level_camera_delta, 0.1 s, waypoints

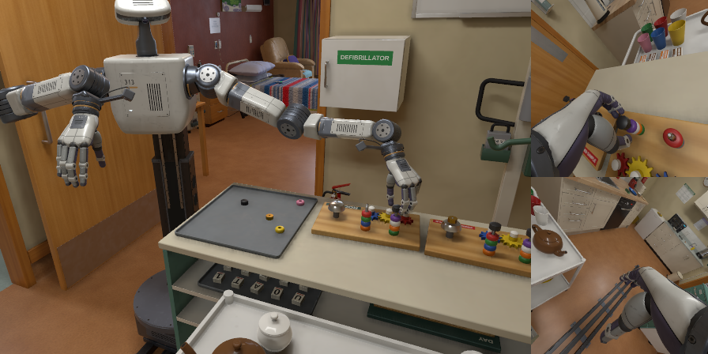R -429 342 868, 0 100 0, -4 0 -100, 96, tips 15 -12 123, 21 106 124, 4 106 125, -13 107 122, -28 104 102. L 378 523 1010, -1 100 0, -35 0 94, 41, tips 16 -19 125, 23 -75 126, 6 -75 126, -10 -40 65, -22 -40 58. Base. Camera 640, -1 39 92, 100 2 0

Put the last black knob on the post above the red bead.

L500492500500499500501t500500500i500500500m500499500r500500501l501500501 B500500500
